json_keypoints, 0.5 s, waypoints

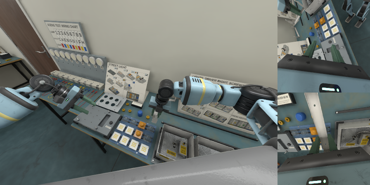R 431 -162 151, 1 12 -99, -41 -90 -11, 26. L 455 203 249, -8 -64 -77, -32 74 -59, 50. Base. Head -8 42. Camera 111 -11 638, 74 -10 -67, -14 -99 0
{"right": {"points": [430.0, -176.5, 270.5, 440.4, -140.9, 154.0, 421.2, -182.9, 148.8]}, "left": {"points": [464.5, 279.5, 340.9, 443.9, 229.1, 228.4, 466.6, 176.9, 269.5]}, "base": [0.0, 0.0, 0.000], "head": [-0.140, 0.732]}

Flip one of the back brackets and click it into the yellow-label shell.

{"right": {"points": [394.9, -180.8, 288.4, 401.4, -94.0, 205.2, 392.0, -107.2, 193.2]}, "left": {"points": [435.4, 227.2, 281.0, 406.9, 123.1, 218.0, 437.4, 102.3, 277.7]}, "head": [-0.141, 0.730]}
